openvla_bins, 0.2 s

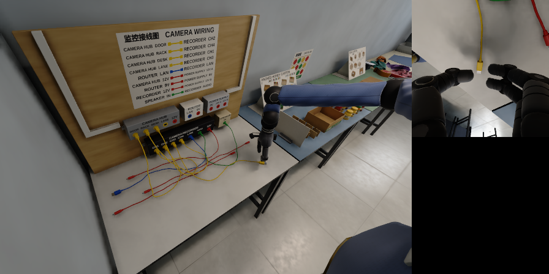R 316 102 1031, 5 75 66, 15 -66 74, 24, tips 0 -24 158, 15 23 160, -15 22 160. Base. Camera 822, 6 -73 -68

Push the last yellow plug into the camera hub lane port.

129 129 129 128 128 128 41 128 128 128 128 128 128 128 128 128 128 128 128
